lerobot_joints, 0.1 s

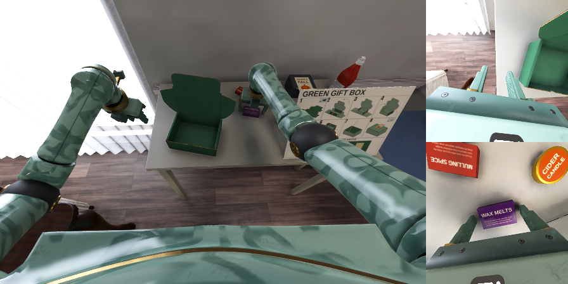R joints 58 1 -21 42 42 -98 58, 639 -188 18, 13 -4 -99, -24 -97 1, 95. L joints 37 32 -24 107 83 -128 64, 516 258 122, 26 -4 -96, -22 -97 -2, 41. Torso joints 294. Base. Camera 150 -1 582, 50 -1 -87, -2 -100 0
{"right_j1.pos": 57.9, "right_j2.pos": 1.1, "right_j3.pos": -21.4, "right_j4.pos": 42.2, "right_j5.pos": 42.4, "right_j6.pos": -98.4, "right_j7.pos": 57.7, "right_grip.pos": 86, "left_j1.pos": 36.7, "left_j2.pos": 31.7, "left_j3.pos": -24.3, "left_j4.pos": 107.0, "left_j5.pos": 82.6, "left_j6.pos": -127.8, "left_j7.pos": 63.6, "left_grip.pos": 37, "t1.pos": 294.1, "forward.pos": 0.0, "left.pos": 0.0, "turn_left.pos": 0.0}

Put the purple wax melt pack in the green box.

{"right_j1.pos": 57.9, "right_j2.pos": 1.1, "right_j3.pos": -21.4, "right_j4.pos": 42.1, "right_j5.pos": 42.4, "right_j6.pos": -98.3, "right_j7.pos": 57.6, "right_grip.pos": 85, "left_j1.pos": 36.7, "left_j2.pos": 31.7, "left_j3.pos": -24.3, "left_j4.pos": 107.0, "left_j5.pos": 82.6, "left_j6.pos": -127.8, "left_j7.pos": 63.5, "left_grip.pos": 37, "t1.pos": 294.1, "forward.pos": -0.1, "left.pos": 0.0, "turn_left.pos": 0.0}
